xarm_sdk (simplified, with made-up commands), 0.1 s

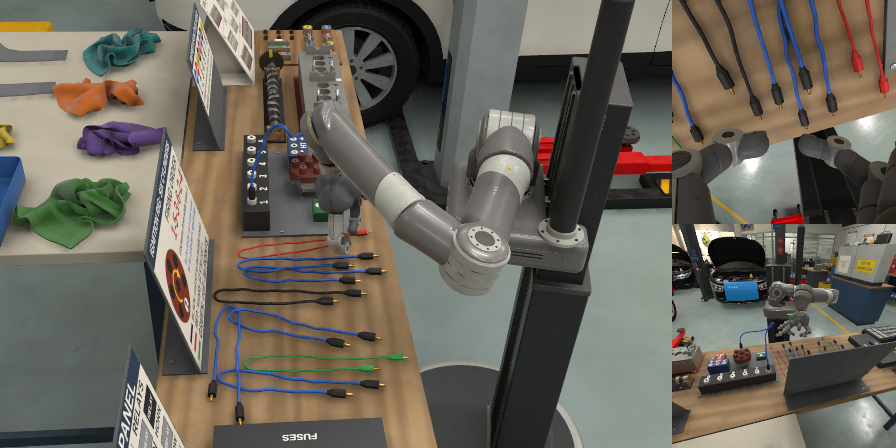R 362 139 113, -20 -2 -98, -14 -99 5, 28, tips 0 -27 158, 30 122 159, 0 24 160, -30 125 157. Base. Camera 198 1501 1171, 11 -79 -60, -99 -17 3
arm.set_servo_cartesian([361.7, 139.3, 113.3, 176.9, 11.2, -8.7])
arm.set_gripper_position(154)
arm.move_thumb(0.0, -26.6, 157.7)
arm.move_index(30.3, 121.9, 159.5)
arm.move_middle(0.0, 24.2, 160.0)
arm.move_ring(-30.3, 125.0, 156.6)
base.move(0.0, 0.0, 0.0)

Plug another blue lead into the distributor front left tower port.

arm.set_servo_cartesian([360.8, 142.2, 90.8, 176.8, 11.7, -9.4])
arm.move_thumb(0.0, -26.5, 157.7)
arm.move_index(30.3, 125.6, 155.9)
arm.move_middle(0.0, 24.5, 160.1)
arm.move_ring(-30.3, 125.3, 156.7)
